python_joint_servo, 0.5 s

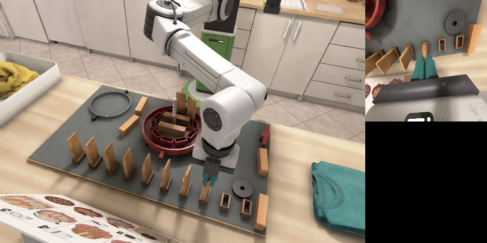R joints 21 97 -100 77 99 -82 57, 960 108 116, 0 0 -100, 5 100 0, 7. Torso joints 382. Base. Camera 1292 97 614, -71 -15 -69, -24 97 5
arm.servo_j([0.369, 1.687, -1.740, 1.339, 1.725, -1.436, 1.003])
arm.gripper.move(0.007)
torso.move(0.382)
base.move(0.000, 0.000, 0.000)

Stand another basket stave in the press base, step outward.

arm.servo_j([0.468, 1.784, -1.634, 1.499, 1.786, -1.523, 0.613])
arm.gripper.move(0.000)
torso.move(0.381)
